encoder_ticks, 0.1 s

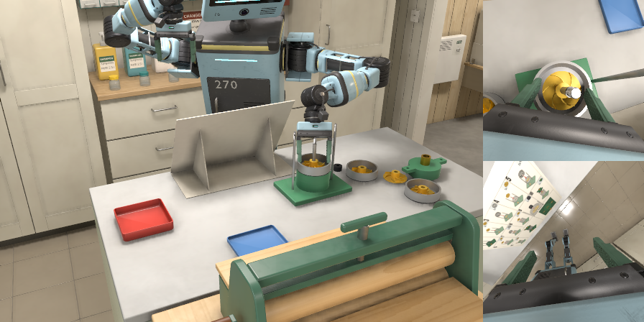R joints 137 34 -75 98 -61 115 -107, 403 -160 398, 0 0 -100, 0 -100 0, 110. L joints 110 62 -96 111 62 -69 -117, 554 333 113, 50 6 -86, 13 -99 1, 83. Torso joints 461. Base. Camera 1927 348 794, -88 -16 -45, -18 98 -2
3611,2435,1192,3158,1360,3354,836,110,3304,2756,960,3313,2756,1262,714,83,461,0,0,2048

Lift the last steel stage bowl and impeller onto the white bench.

3611,2436,1192,3161,1360,3353,837,110,3319,2759,972,3320,2773,1242,706,92,462,0,0,2048
